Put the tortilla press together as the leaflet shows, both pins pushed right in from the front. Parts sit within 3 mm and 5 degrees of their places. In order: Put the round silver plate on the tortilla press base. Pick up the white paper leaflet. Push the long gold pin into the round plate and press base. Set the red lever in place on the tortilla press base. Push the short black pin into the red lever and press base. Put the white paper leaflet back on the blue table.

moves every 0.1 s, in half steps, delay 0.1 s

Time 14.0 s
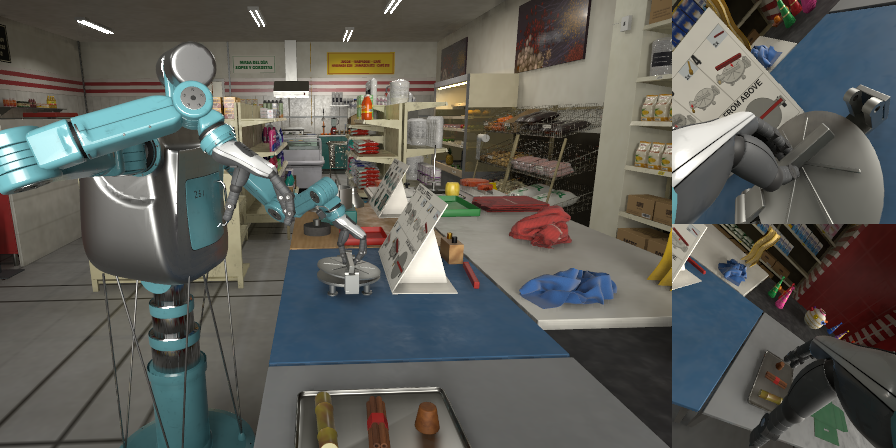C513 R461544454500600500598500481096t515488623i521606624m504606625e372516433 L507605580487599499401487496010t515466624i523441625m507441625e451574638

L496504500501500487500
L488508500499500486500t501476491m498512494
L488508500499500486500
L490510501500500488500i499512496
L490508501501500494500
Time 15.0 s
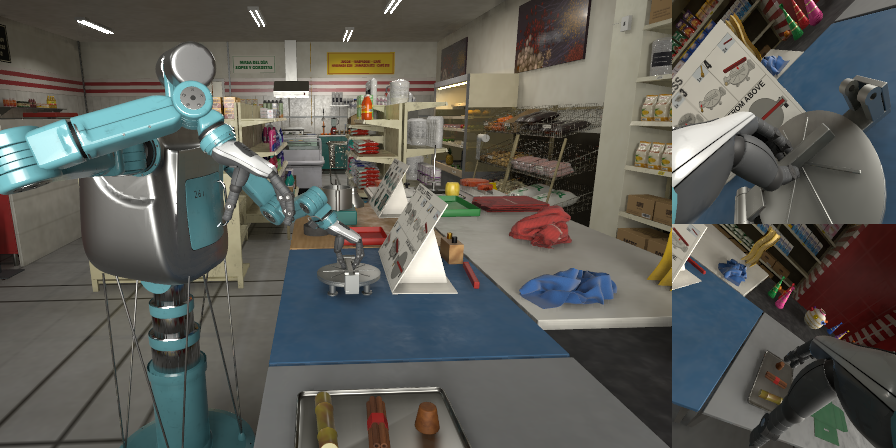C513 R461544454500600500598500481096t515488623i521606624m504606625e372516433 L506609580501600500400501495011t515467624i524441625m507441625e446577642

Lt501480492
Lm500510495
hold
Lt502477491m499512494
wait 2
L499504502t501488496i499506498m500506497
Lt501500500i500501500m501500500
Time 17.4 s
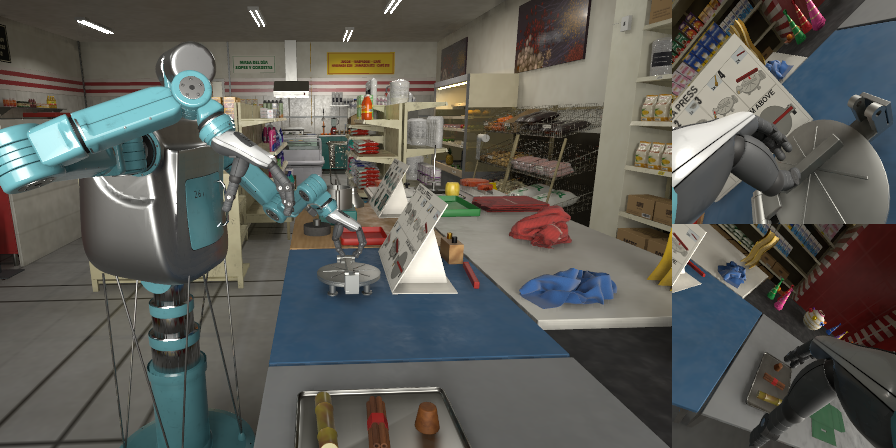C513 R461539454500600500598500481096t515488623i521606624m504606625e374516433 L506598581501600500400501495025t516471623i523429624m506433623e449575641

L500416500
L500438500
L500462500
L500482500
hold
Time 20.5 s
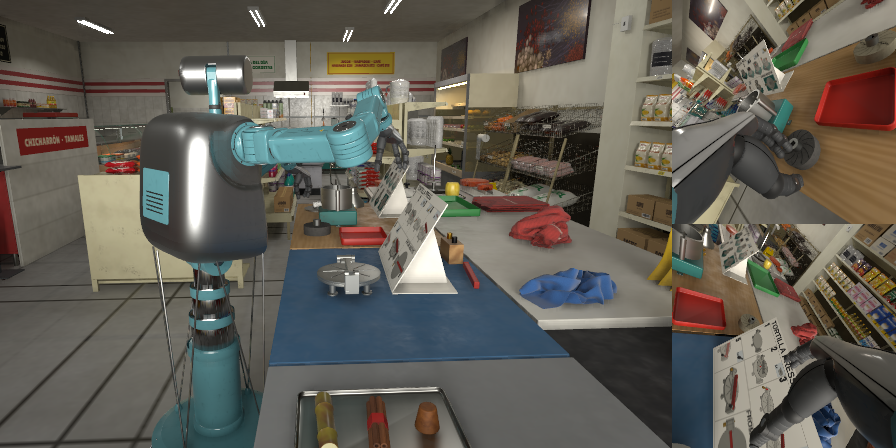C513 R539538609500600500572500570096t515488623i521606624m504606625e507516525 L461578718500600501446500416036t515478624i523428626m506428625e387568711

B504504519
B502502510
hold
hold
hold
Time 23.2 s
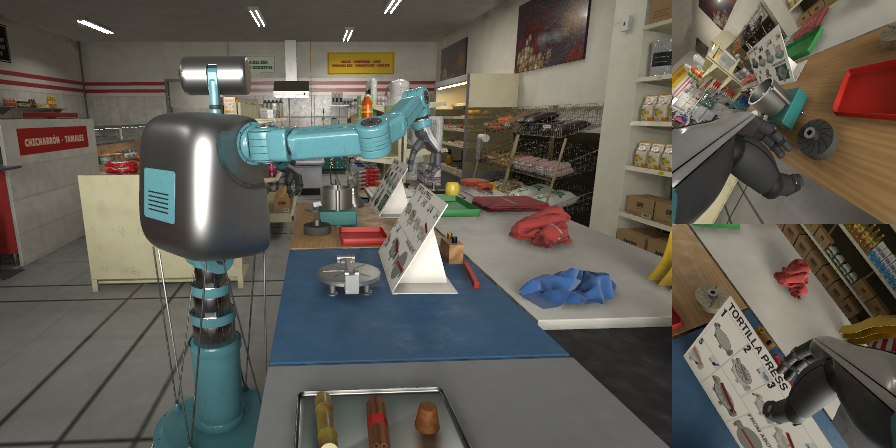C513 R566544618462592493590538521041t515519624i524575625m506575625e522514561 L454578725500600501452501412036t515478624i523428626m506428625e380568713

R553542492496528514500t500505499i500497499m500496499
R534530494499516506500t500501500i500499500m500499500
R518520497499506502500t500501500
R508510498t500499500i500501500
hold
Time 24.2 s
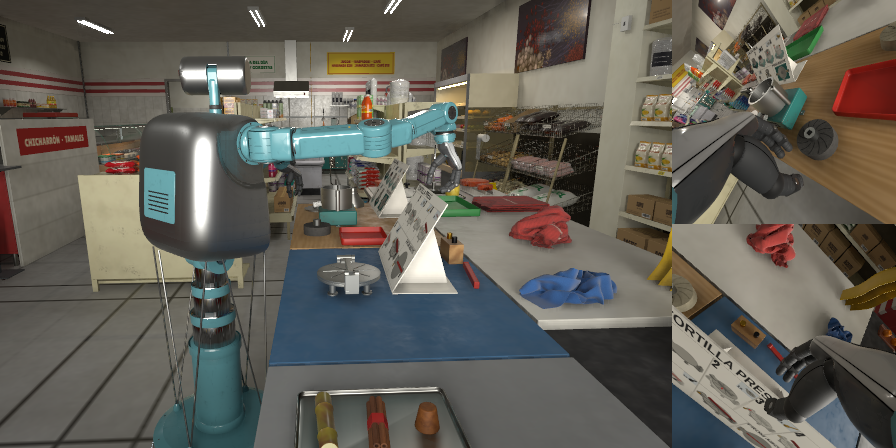C513 R578554617450587499587550500036t515521624i524572625m507572625e524515574 L454578725500600501452501412036t515478624i523428626m506428625e380568713

R484532495
R480542495
R477544496
R478542498
R479538499
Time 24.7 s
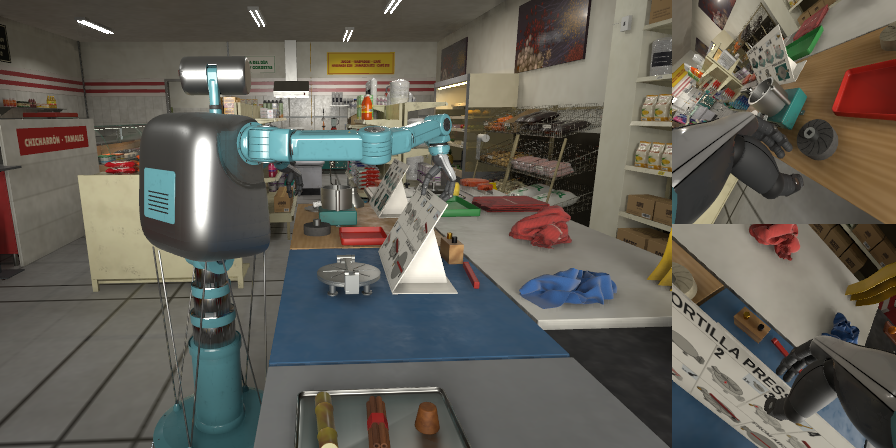C513 R573564616450587499587550500036t515521624i524572625m507572625e524519567 L454578725500600501452500412036t515478624i523428626m506428625e380568713

R484528500
R490516501
R496506500
hold
R500500500
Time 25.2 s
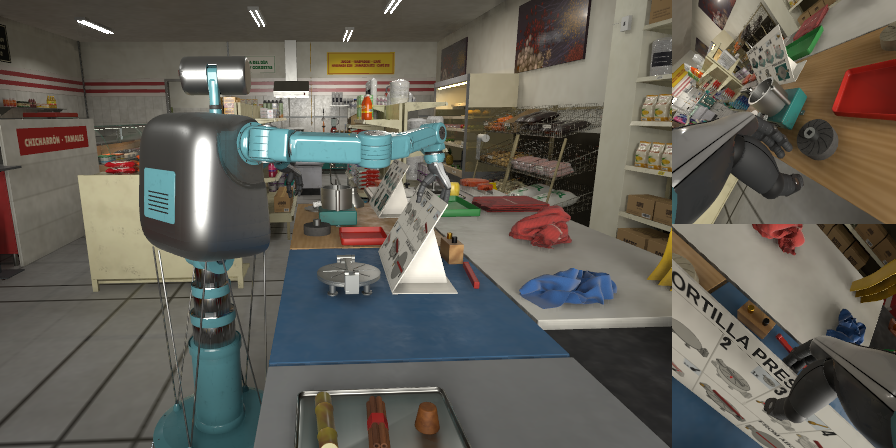C513 R570569616450587499587550500036t515521624i524572625m507572625e523522563 L454578725500600501452501412036t515478624i523428626m506428625e380568713

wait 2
R500502500t500504500i500496500m500495500
hold
Rt500504500m500495500
Rt500504500i500496500m500495500
Rm500495500
Rt500503500i500496500m500495500
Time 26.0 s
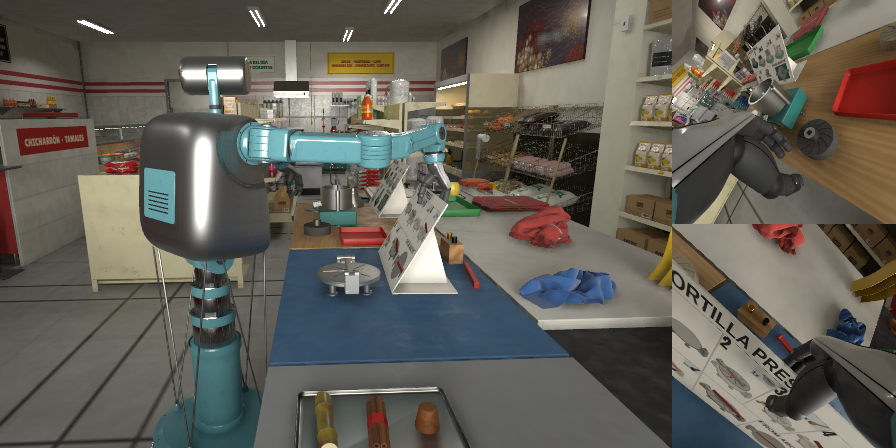C513 R570569616450587499587550501025t515526624i524568625m507566625e523522563 L454578725500600501452501412036t515478624i523428626m506428625e380568713

Rt500503500i500496500m500495500
Rt500504500i500496500m500495500
Ri500496500m500495500
Rt500504500i500496500m500495500
R496498500501500498500t499504500i500496500m500494500
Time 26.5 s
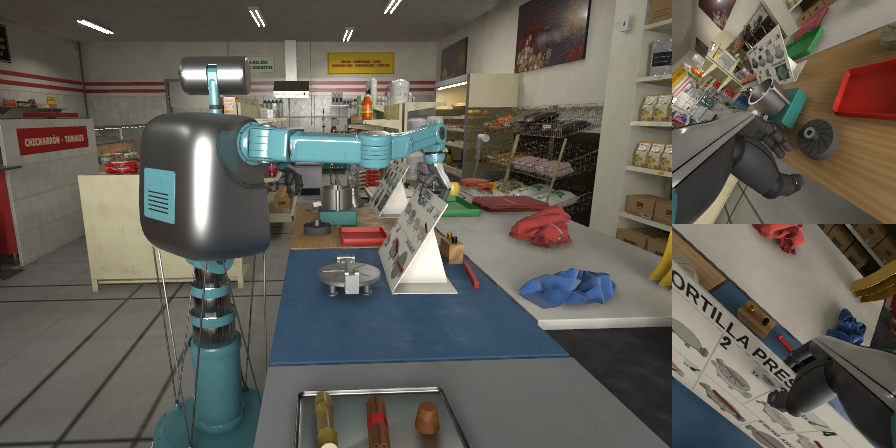C513 R570569616450587499587550501013t516531624i524561625m507558626e523522563 L454578725500600501452501412036t515478624i523428626m506428625e380568713

R490494501500500496500t499504500i500496500m500494499
R481490500501500491500t500504500i500496500
R473486498500500488500t500504500i500496500m500500499
R466482498501500487500t500504500i500496500
R463480499500500484500t500505500i500495500
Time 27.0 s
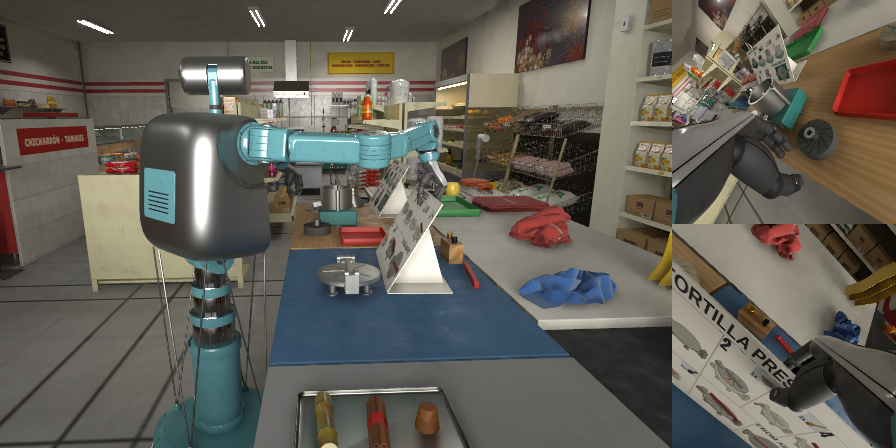C513 R567568616455589500589545501002t515537624i524555625m507553626e522521558 L454578725500600501452500412036t515478624i523428626m506428625e380568713

R461480500501500482500t500505500i500499500
R461476500500500484500t501513495i498493497m499493497
R468468499499500486500t503527487i496486493m498486493
R477456500500500488500t505536478i495480489m498480488
R486440501i495481490m499482489
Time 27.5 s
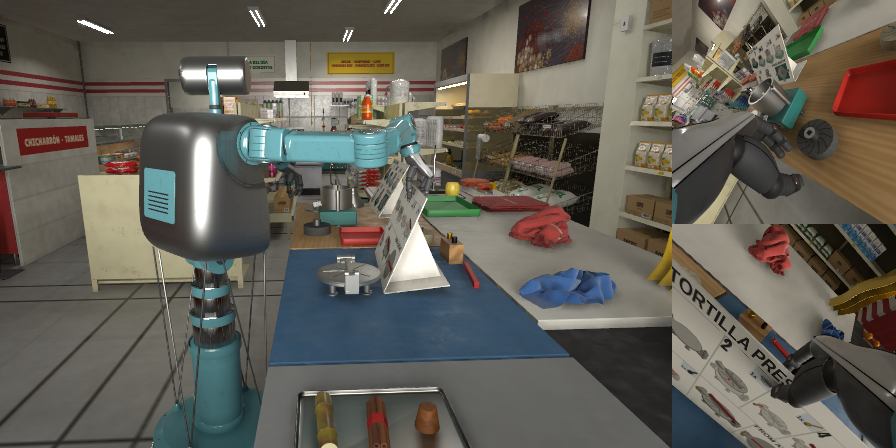C513 R558562616470595500595530501000t515541624i524553625m506553625e519520549 L454578725500600501452500412036t515478624i523428626m506428625e380568713

R493428500501500498500t506536479i496481490m500482489
R496420502500500500500
R497416501e508472521
R500416500
R500418500
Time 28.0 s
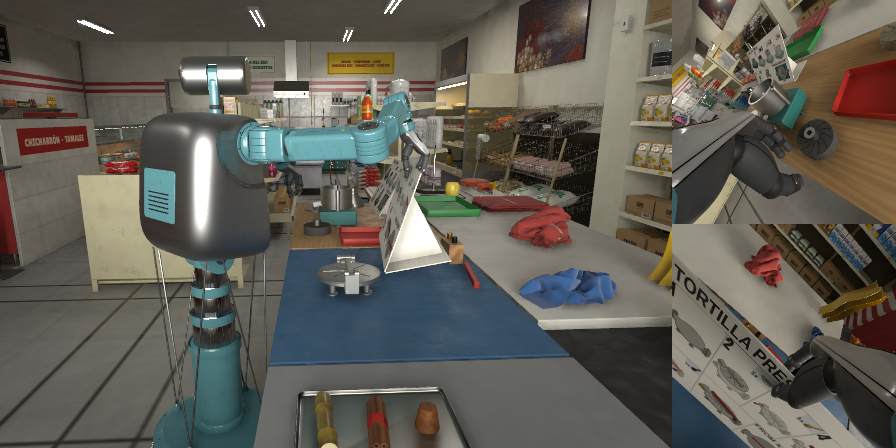C513 R556544616473596500596527501000t515541624i522553625m506552624e520515551 L454578725500600501452501412036t515478624i523428626m506428625e380568713

R500426500
R500434500
R500452500
R500470500
R500486500
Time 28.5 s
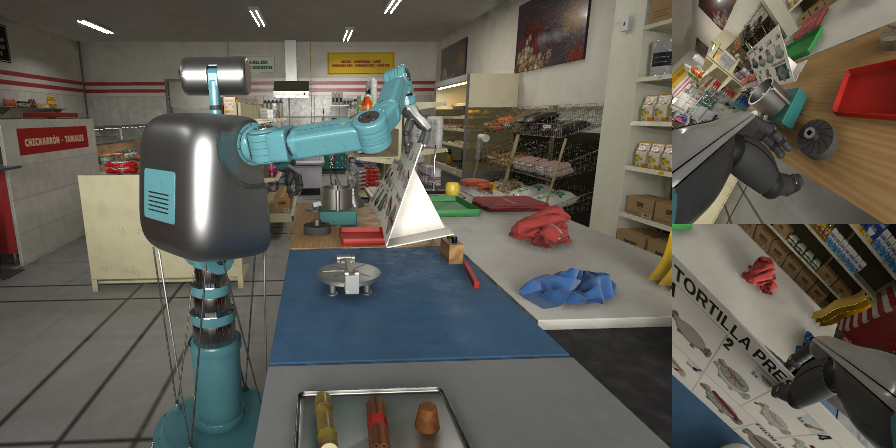C513 R556526616472596500596528501000t515541624i522553625m506552624e521509557 L454578725500600501452501412036t515478624i523428626m506428625e380568713

hold
hold
hold
hold
B500500498
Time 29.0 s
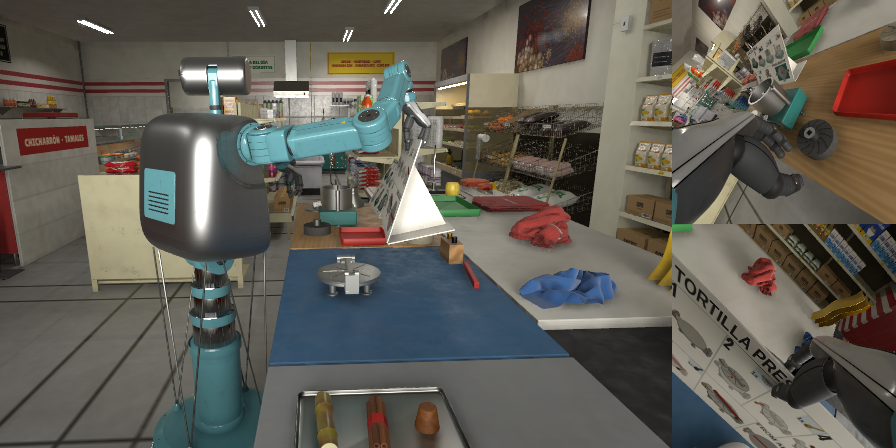C513 R556524616472596500596528501000t515541624i522553625m506552624e521509558 L454578725500600501452501412036t515478624i523428626m506428625e380568713

Rt504536479m499483490 B500501494
B500503487
B500505480
B500507474
B500509468
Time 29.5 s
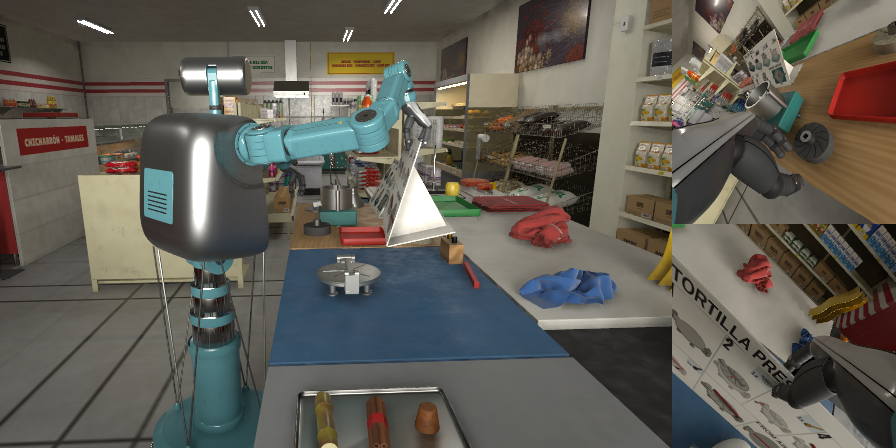C513 R555524610472596501596528497000t514541624i522553625m506552625e518509554 L457578723500600501449500414036t515478624i523428626m506428625e383568714

B500510461
B500511455
B501513450
B501514445
B501515440
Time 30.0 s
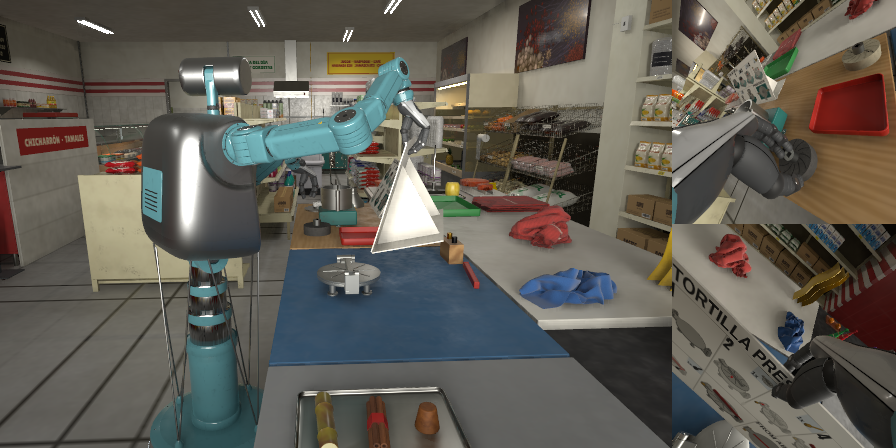C513 R550524589473596505594528482000t514541624i522553625m506552625e504509539 L470578716500600501436500423036t515478624i523428626m506428625e396568718

B501516436
B501518431
B501519428
B501519425
B501519422
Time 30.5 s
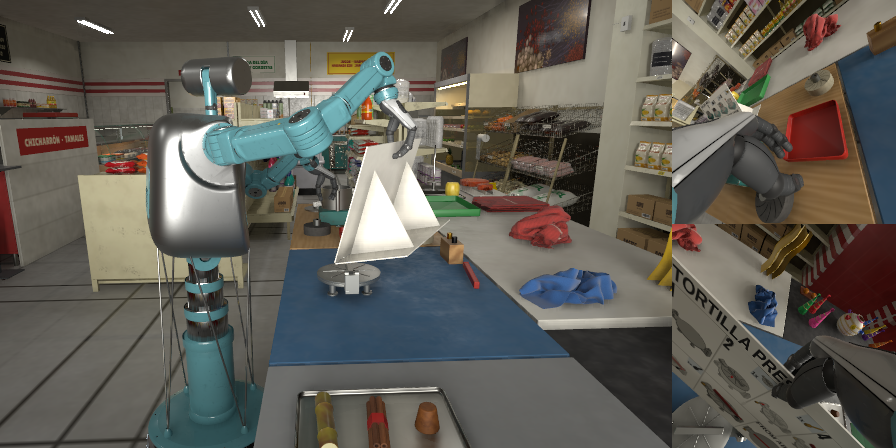C513 R534524558475596512587528459000t514541624i522553625m506552625e478509521 L489578701500600501419500442036t515478624i523428626m506428625e418568722

B501520419
B501521418
B502521418
B502521417
B501521417
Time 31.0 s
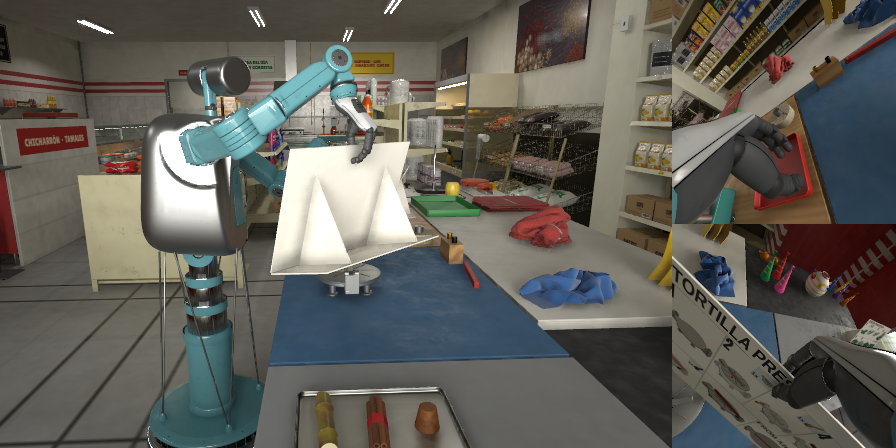C513 R505524526480596519570527434000t514541624i522553625m506552625e440509508 L506578676500600501405500469036t515478624i523428626m506428625e445568717

B501521417
B501521419
Rt504535480 B502520420
B502519423
B501519425
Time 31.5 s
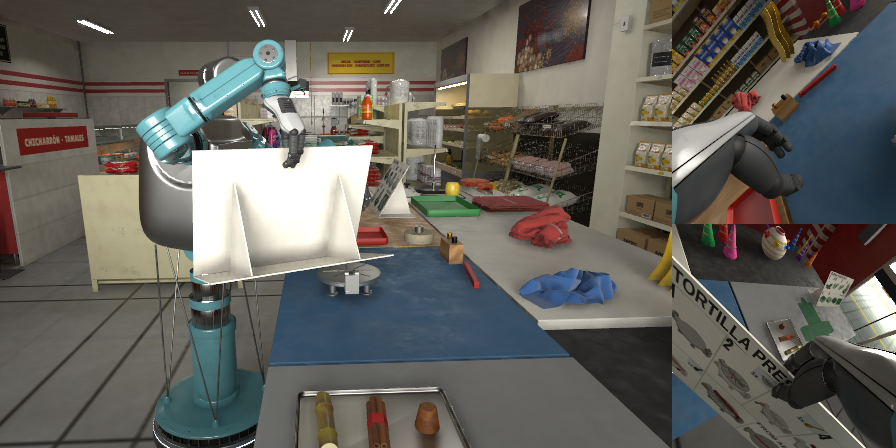C513 R467524504487596524546527416000t514541624i522553625m506552625e400509508 L515578646500600501400500500036t515478624i523428626m506428625e469568705

B501518429
B501517432
B501516436
B500515441
B500514446
